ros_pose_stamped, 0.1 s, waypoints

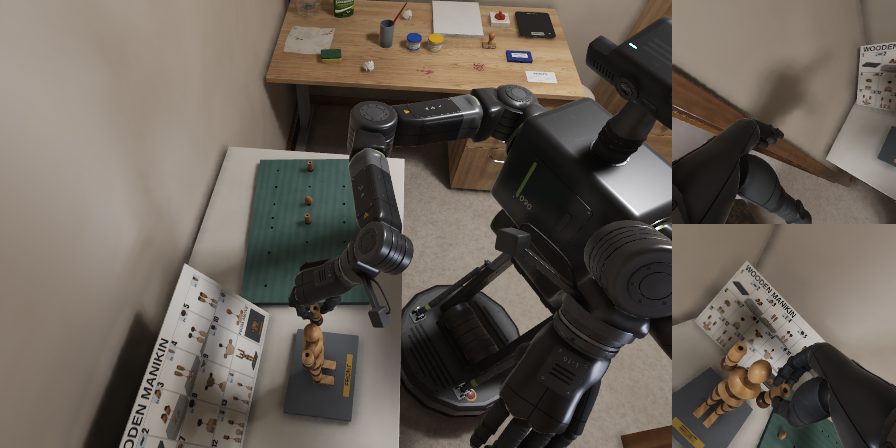R 573 -14 312, 6 -3 -100, 95 -31 7, 12, tips 15 33 124, 24 59 125, 6 61 125, -10 43 56, -22 42 51. L 434 265 527, 0 0 -100, -87 -50 0, 96, tips 15 12 123, 21 -106 124, 4 -106 125, -13 -107 122, -28 -104 102. Base. Camera 649 271 1050, -22 -51 -83, -91 41 -1
right_pose: {position: {x: 0.5732, y: -0.0144, z: 0.3123}, orientation: {x: 0.809, y: 0.587, z: 0.017, w: 0.029}}
right_gripper: {position: 0.0118}
right_thumb: {thumb_x: 0.0147, thumb_y: 0.0331, thumb_z: 0.1237}
right_index: {index_x: 0.0236, index_y: 0.0587, index_z: 0.1252}
right_middle: {middle_x: 0.0056, middle_y: 0.0611, middle_z: 0.1250}
right_ring: {ring_x: -0.0101, ring_y: 0.0426, ring_z: 0.0557}
right_little: {little_x: -0.0218, little_y: 0.0416, little_z: 0.0510}
left_pose: {position: {x: 0.4344, y: 0.2650, z: 0.5265}, orientation: {x: 0.866, y: -0.500, z: -0.001, w: 0.001}}
left_gripper: {position: 0.0960}
left_thumb: {thumb_x: 0.0150, thumb_y: 0.0120, thumb_z: 0.1231}
left_index: {index_x: 0.0211, index_y: -0.1056, index_z: 0.1242}
left_middle: {middle_x: 0.0040, middle_y: -0.1062, middle_z: 0.1253}
left_ring: {ring_x: -0.0125, ring_y: -0.1069, ring_z: 0.1215}
left_little: {little_x: -0.0281, little_y: -0.1044, little_z: 0.1022}
base: {forward: 0.0000, left: 0.0000, turn_left: 0.000}

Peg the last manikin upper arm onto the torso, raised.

right_pose: {position: {x: 0.5742, y: -0.0146, z: 0.3072}, orientation: {x: 0.809, y: 0.586, z: 0.017, w: 0.029}}
right_gripper: {position: 0.0000}
right_thumb: {thumb_x: 0.0147, thumb_y: 0.0371, thumb_z: 0.1227}
right_index: {index_x: 0.0236, index_y: 0.0567, index_z: 0.1242}
right_middle: {middle_x: 0.0056, middle_y: 0.0591, middle_z: 0.1240}
right_ring: {ring_x: -0.0096, ring_y: 0.0414, ring_z: 0.0565}
right_little: {little_x: -0.0214, little_y: 0.0416, little_z: 0.0510}
left_pose: {position: {x: 0.4344, y: 0.2652, z: 0.5265}, orientation: {x: 0.865, y: -0.501, z: -0.002, w: -0.002}}
base: {forward: -0.0004, left: -0.0005, turn_left: 0.000}
